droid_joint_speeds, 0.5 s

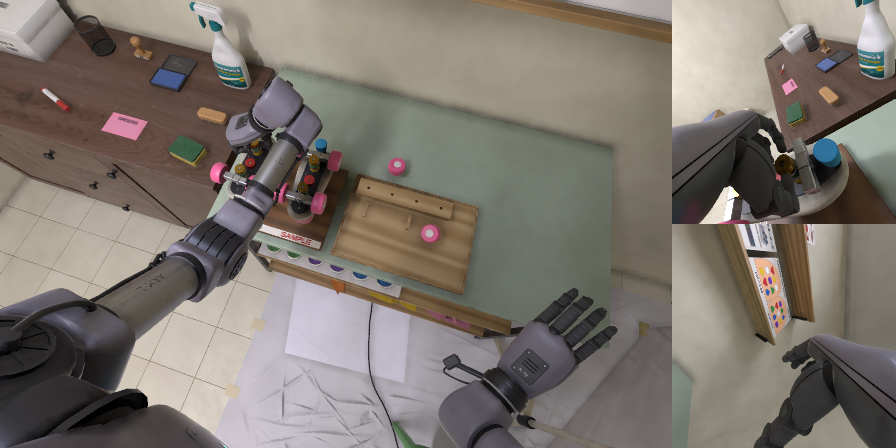R joints -26 0 136 123 21 -151, 445 -255 299, 75 -49 -44, 57 16 80, 96, tips 15 -12 123, 26 105 124, 5 106 125, -16 106 122, -40 102 103. L joints 28 11 66 -26 -104 102, 505 473 158, 1 -1 -100, 38 -93 1, 17, tips 16 -24 108, 23 -69 109, 5 -44 74, -11 -40 66, -27 -38 59. Torso joints 602. Base. Head 33 69. Camera 207 30 869, 30 20 -93, 54 -84 0

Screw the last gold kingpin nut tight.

[0.00, 0.00, 0.00, 0.00, 0.00, 0.00, 0.00, 0.000, 0.000, 0.000, 0.000, 0.000, 0.000, 0.000, 0.000, 0.000, 0.000, 0.000, 0.000, 0.000, 0.000, 0.000, 0.01, 0.00, -0.01, 0.00, 0.00, 0.00, 0.90, 0.001, -0.011, 0.000, 0.000, 0.008, 0.000, 0.000, 0.000, 0.000, 0.000, 0.000, 0.000, 0.000, 0.000, 0.000, 0.000, 0.000, 0.000, 0.000, 0.00, 0.00]
